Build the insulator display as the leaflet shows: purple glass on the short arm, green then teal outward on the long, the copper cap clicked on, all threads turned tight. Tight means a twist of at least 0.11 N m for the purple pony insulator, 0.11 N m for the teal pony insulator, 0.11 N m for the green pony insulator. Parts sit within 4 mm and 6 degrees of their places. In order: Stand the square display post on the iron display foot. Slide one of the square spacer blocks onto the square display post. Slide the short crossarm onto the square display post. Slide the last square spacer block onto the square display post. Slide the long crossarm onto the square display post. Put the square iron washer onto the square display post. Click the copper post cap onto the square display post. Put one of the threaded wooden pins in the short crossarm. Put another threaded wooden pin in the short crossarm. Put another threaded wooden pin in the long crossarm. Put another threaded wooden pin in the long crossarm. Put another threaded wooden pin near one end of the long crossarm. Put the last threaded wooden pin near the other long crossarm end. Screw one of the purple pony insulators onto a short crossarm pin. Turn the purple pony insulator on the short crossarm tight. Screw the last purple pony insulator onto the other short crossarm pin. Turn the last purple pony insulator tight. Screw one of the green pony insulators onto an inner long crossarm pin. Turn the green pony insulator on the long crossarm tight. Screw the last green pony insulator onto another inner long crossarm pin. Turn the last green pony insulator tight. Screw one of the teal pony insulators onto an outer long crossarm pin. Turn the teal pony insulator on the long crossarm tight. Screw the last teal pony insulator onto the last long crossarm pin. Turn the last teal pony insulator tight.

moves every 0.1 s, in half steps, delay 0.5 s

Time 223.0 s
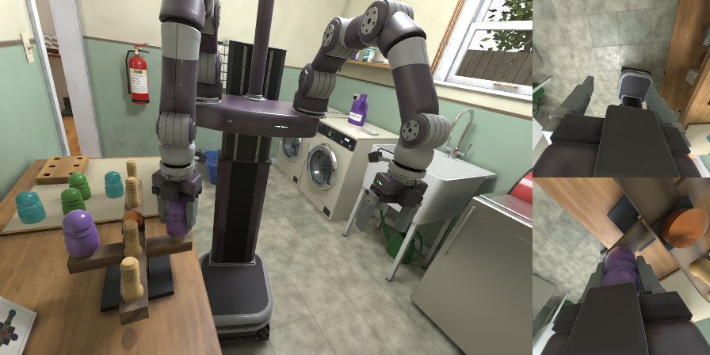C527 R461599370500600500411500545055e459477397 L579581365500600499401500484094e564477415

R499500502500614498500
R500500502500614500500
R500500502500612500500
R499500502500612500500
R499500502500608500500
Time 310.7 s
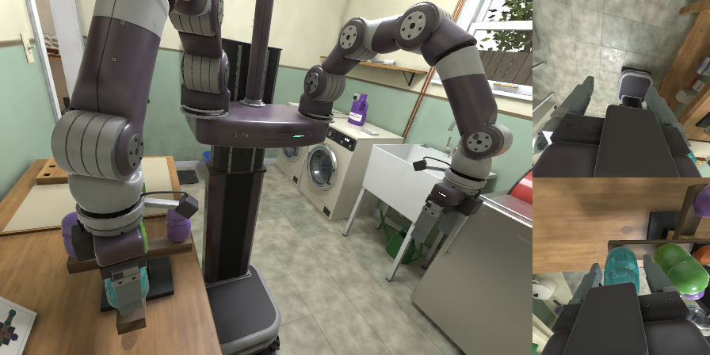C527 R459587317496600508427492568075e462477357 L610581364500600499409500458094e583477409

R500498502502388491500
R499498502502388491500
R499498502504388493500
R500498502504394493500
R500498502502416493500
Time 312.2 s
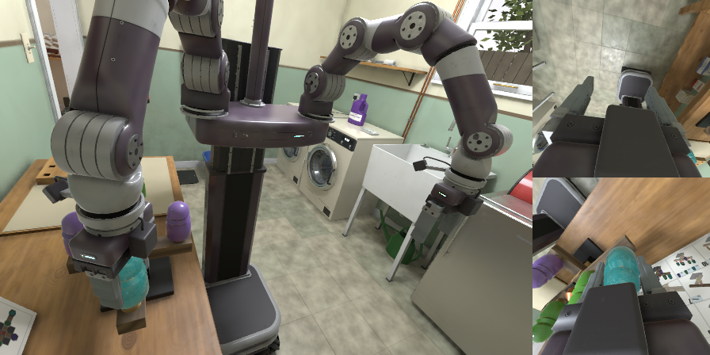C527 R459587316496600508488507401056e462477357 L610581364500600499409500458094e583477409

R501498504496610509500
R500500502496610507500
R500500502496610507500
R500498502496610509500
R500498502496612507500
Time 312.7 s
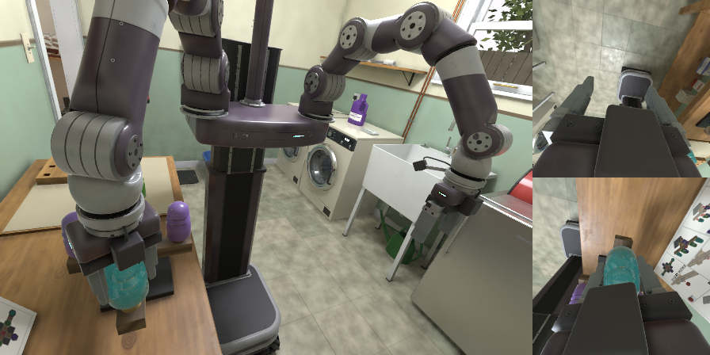C527 R459587317496600508418501443056e463477357 L610581364500600499409500458094e583477409

R500500502496610507500
R500498502496610507500
R501498504496608507500
R501498504496610507500
R500500502496610507500
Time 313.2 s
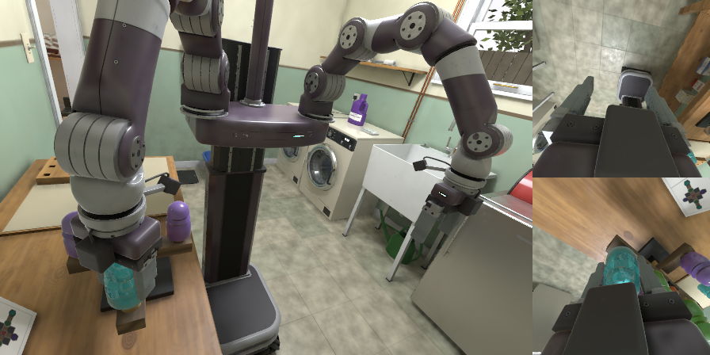C527 R459588317496600508417492555056e463477357 L610581364500600499409500458094e583477409

R499500502496610507500
R499500502496610509500
R501500504496610509500
R501500504496610509500
R501498504496604507500
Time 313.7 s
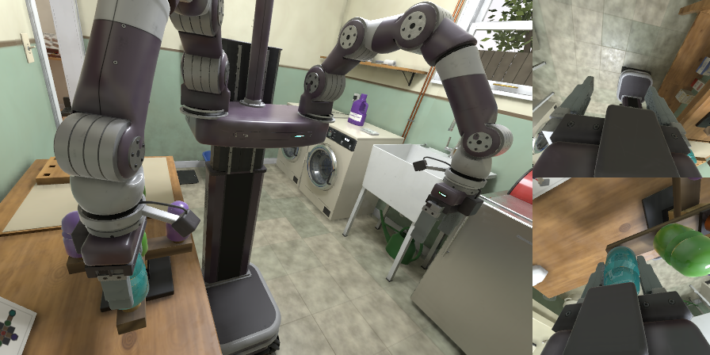C527 R459588317496600508508492599056e463477357 L610581364500600499409500458094e583477409

R499498504497582505500
R499498502499552504513
R500500502499526502500
R500498502
R500498502500500500500
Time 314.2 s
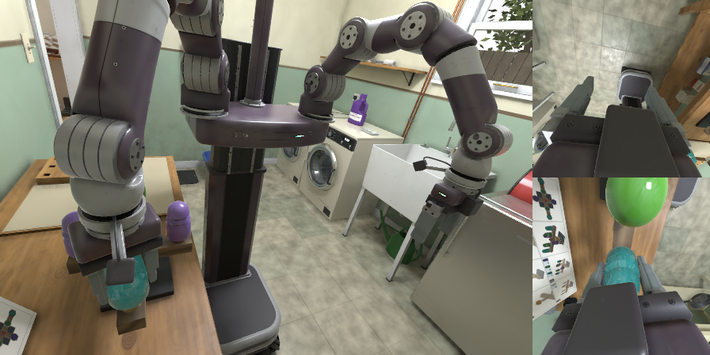C527 R459588317496600507590500544056e463477358 L610581364500600499409500458094e583477409

hold
hold
hold
R499498502501468498500
R499498502503434495500
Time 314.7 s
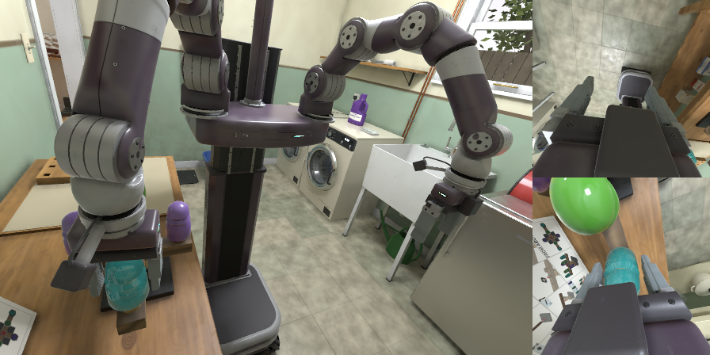C527 R459588317496600508596502528069e462478358 L610581364500600499409500458094e583477409

R500498502502412493500
R500498502502396491500
R500498500504388491500
R500498500504388491500
R500498502504388491500
R499498502504388491500
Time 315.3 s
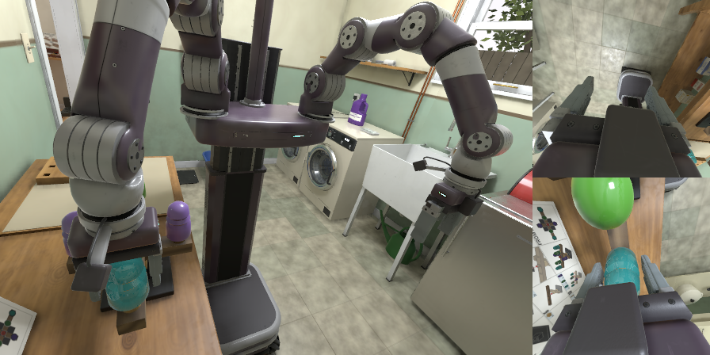C527 R459588317496600508581499558069e463478357 L610581364500600499409500458094e583477409

R499498502504388491500
R500498502504388491500
R500498502504386491500
R500498502504388491500
R501498504504388491500
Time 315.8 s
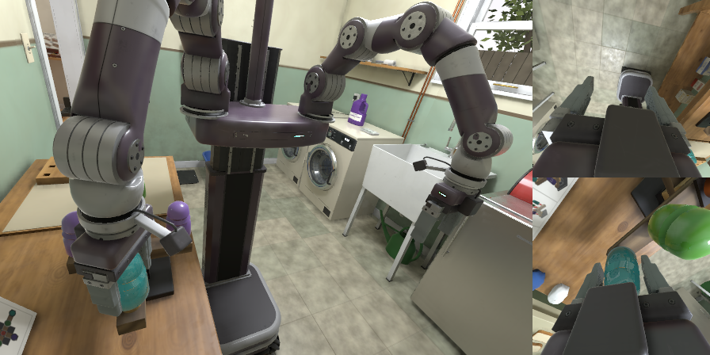C527 R459588316496600508476491597069e463478357 L610581364500600499409500458094e583477409

R499498504504386491500
R499498502504388491500
R500498502504388491497
R500498502504388491500
R500498502502388491500
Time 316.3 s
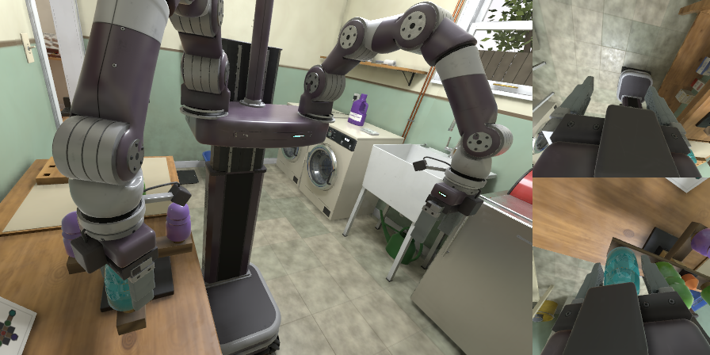C527 R459588316496600508406494533069e463478357 L610581364500600499409500458094e583477409

R499498502502388491500
R499498504504392491500
R500498502502416493500
R500498502501446496460
R499498502501472498460
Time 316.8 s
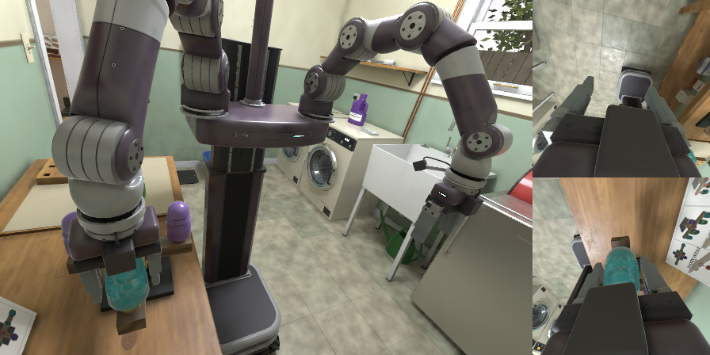C527 R459588316496600508427503432066e462478357 L610581364500600499409500458094e583477409

R499498502500492500460
R500498502498500500490
R500498502498506500490
R500498502499532502490
R500500502500562506500
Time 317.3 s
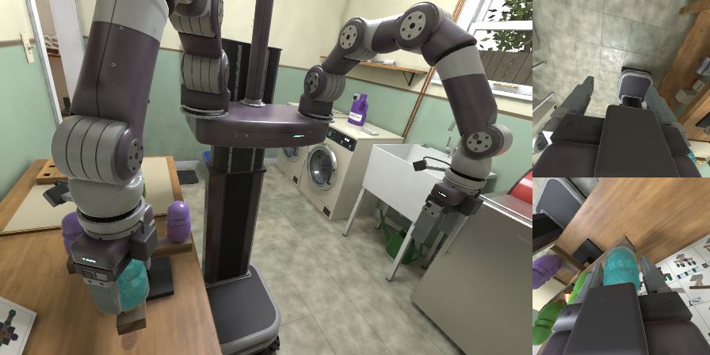C527 R459588316496600508498508400056e462478357 L610581364500600499409500458094e583477409

R500500502498588507500
R500498502496606509500
R499498502496612509500
R501500504496612509500
R501500504496614509500
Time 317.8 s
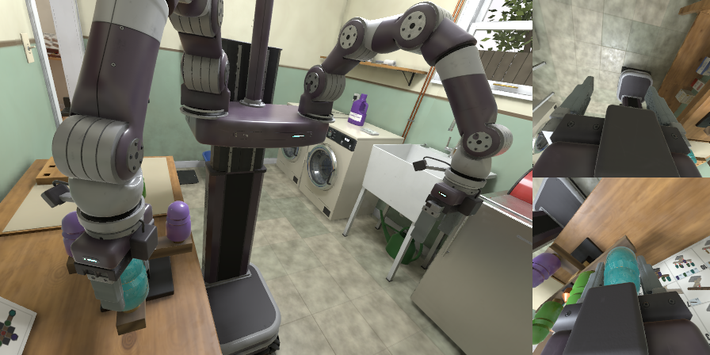C527 R459588316496600508481507402056e463478357 L610581364500600499409500458094e583477409

R500498502496614507500
R500498502496612507500
R500500502496612509500
R500500502496612507500
R500500502496614507500
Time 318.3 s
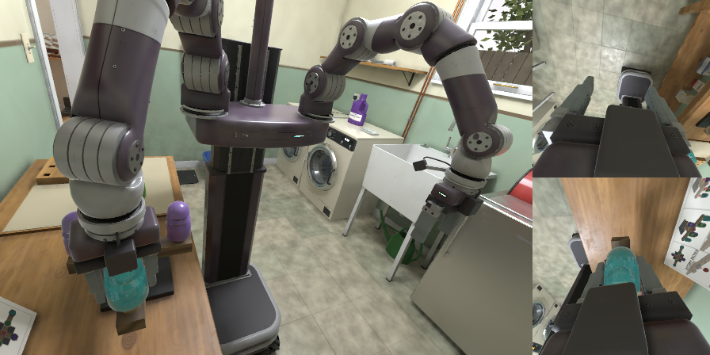C527 R459589317495600508403497477056e463478357 L610581364500600499409500458094e583477409

R500498502496614507500
R501498504494612508500
R500500502494612510500
R500500502496612509500
R500500502496612507500
